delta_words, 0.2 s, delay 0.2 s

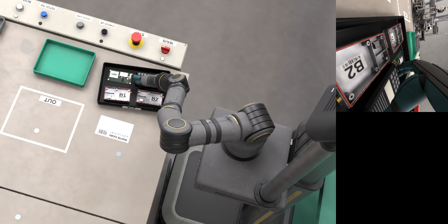R 98 1689 865, 5 85 53, -100 0 10, 81, tips 13 -21 98, 18 94 101, 4 93 103. Camera 1708, 9 91 40, 99 -10 0

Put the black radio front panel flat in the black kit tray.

R right 1 down 1 near 1 tipaway 0t501524507i500482505m500488502
